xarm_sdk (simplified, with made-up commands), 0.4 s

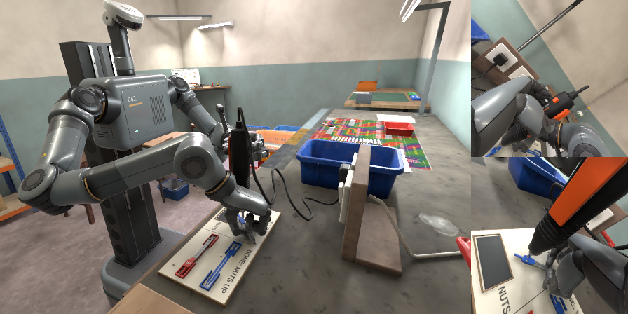R 644 -266 13, -1 -1 -100, 84 54 -2, 0, tips 16 34 108, 24 53 109, 6 45 63, -13 39 58. L 600 -218 189, 14 -99 6, -99 -14 0, 37, tips 16 -23 123, 26 -77 125, 6 -77 125, -13 -37 59. Base. Camera 816 -664 370, -42 83 -37, 90 43 -5
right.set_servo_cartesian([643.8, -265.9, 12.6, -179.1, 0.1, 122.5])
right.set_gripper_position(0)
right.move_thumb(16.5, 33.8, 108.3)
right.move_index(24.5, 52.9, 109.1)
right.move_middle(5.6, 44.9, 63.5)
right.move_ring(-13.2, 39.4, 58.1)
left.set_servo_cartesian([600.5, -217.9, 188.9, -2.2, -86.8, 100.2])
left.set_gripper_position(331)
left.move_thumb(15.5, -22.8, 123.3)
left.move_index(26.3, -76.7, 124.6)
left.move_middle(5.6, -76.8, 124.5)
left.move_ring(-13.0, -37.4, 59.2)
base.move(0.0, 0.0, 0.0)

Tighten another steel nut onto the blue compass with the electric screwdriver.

right.set_servo_cartesian([643.4, -265.7, 13.1, -179.1, 0.2, 122.5])
right.set_gripper_position(1)
right.move_thumb(17.9, 41.8, 104.4)
right.move_index(23.5, 45.6, 104.5)
right.move_middle(5.6, 44.9, 63.4)
right.move_ring(-13.4, 39.9, 58.0)
left.set_servo_cartesian([599.9, -217.8, 190.2, -4.1, -86.7, 102.1])
left.set_gripper_position(198)
left.move_thumb(21.3, -57.7, 110.4)
left.move_index(24.3, -58.2, 120.8)
left.move_middle(5.6, -59.3, 118.6)
left.move_ring(-13.4, -38.1, 59.4)
